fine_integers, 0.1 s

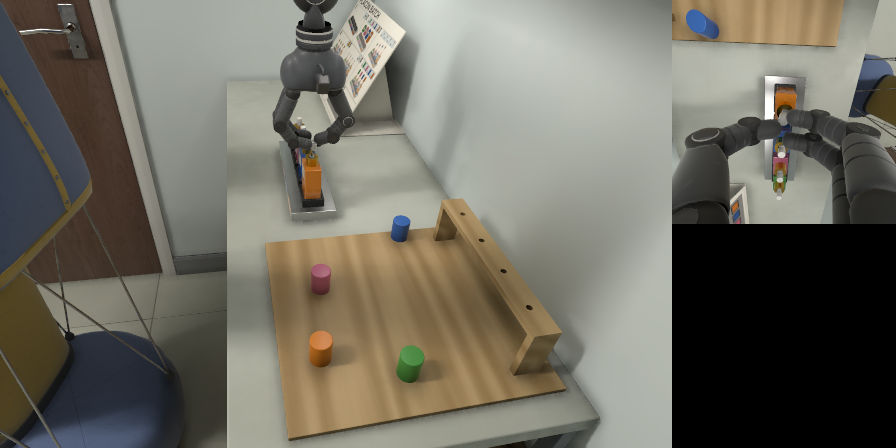R 646 140 142, 0 0 -100, -96 -27 0, 3, tips 0 -15 159, 15 12 161, -15 9 159. Base. Camera 739 -587 531, -4 78 -62, 99 9 5
64601,13997,14155,25034,-18976,9,258,0,-1463,15914,1517,1201,16075,-1517,889,15914,0,0,0

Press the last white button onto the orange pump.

64610,14027,14056,25168,-19077,-290,0,0,-1335,15782,1517,703,15815,-1517,876,15923,-2,6,-2
